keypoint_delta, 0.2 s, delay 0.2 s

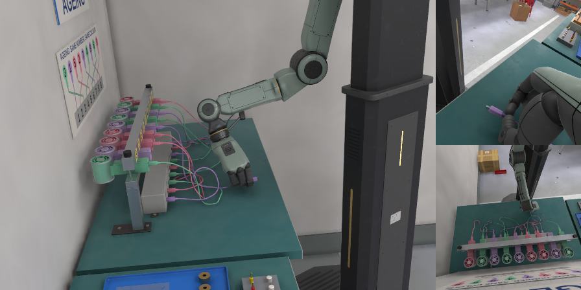R 41 696 1364, 21 95 21, 29 14 -95, 0, tips 22 47 129, 26 64 131, 8 53 82, -13 48 74. Base. Camera 713, -3 38 93, 100 7 0

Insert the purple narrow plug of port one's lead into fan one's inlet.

R498495500503499501502499500t501503498i501496498m500500496r500501497 B500500500
